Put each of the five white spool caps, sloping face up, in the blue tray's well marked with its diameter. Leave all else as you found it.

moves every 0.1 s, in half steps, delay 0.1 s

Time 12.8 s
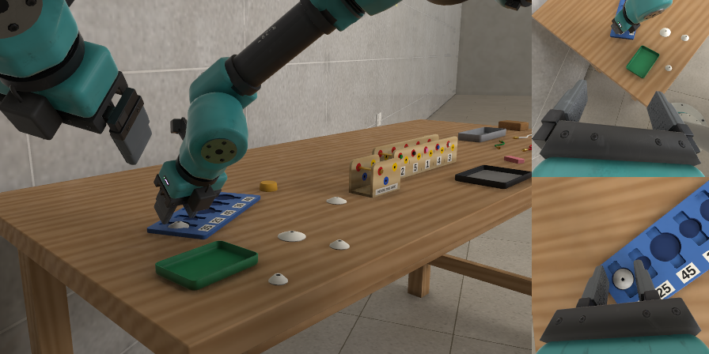C514 R463563455457575550577500564041 L457520374504565576594524475094

R554484430494496494500
R562494416493496493500
R565500411491496492500
R565504411491496492500
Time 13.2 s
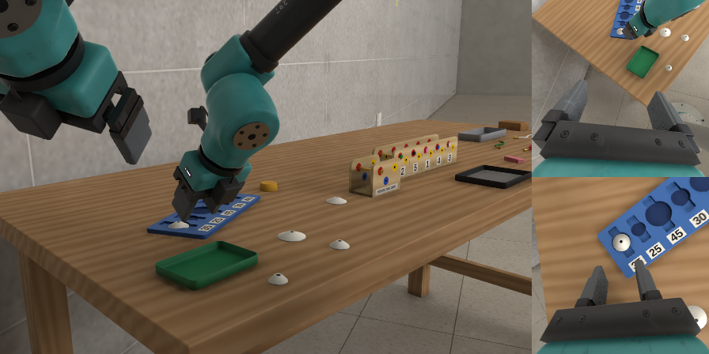C514 R478560436460580544574500567044 L457520375504565576594524475094

R568504411492496490500
R567504412492496490500
R564504413491496492500
R564506413491494492500
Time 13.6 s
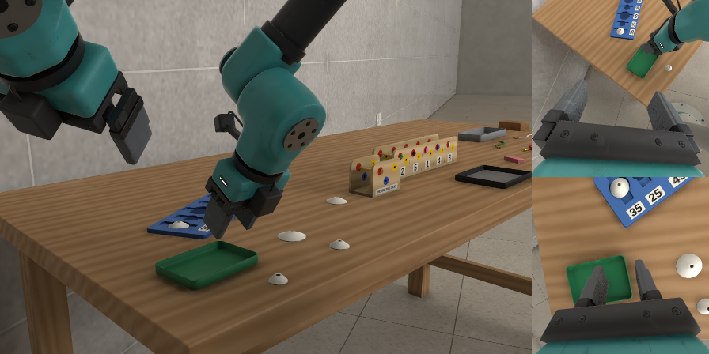C514 R491561419463584539572500569044 L457520374504565576594524475094

R560508420493496493500
R547514437
R529520462
R514516481
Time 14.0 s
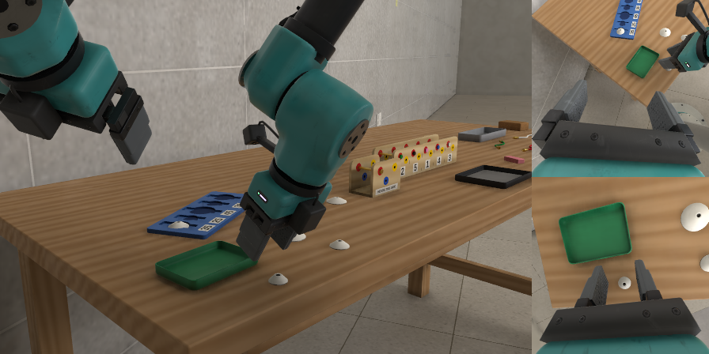C514 R501564405464586536571500570044 L457520374504565576594524475094

hold
hold
hold
R502514501500498500500
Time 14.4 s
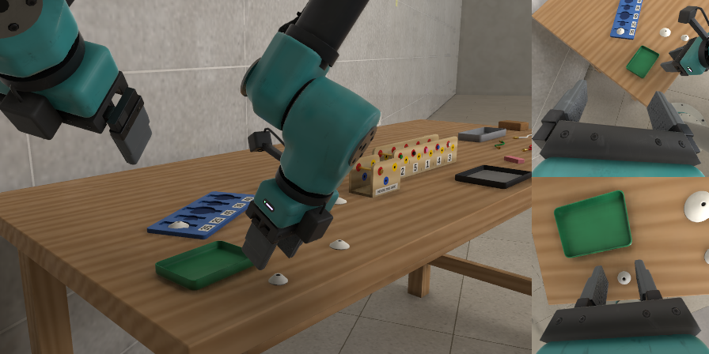C514 R501564405465586536571500570044 L457520374504565576594524475094

R502526501
R502524501
R500516500
R501512498
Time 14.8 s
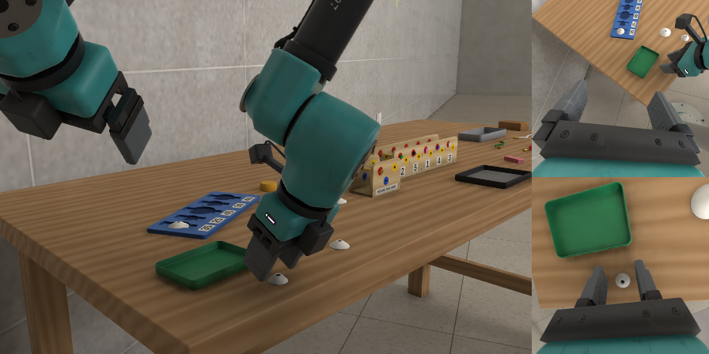C514 R501569405464586535570500571044 L457520375504565576594524475094

R501512498
hold
hold
R500502500498500499477
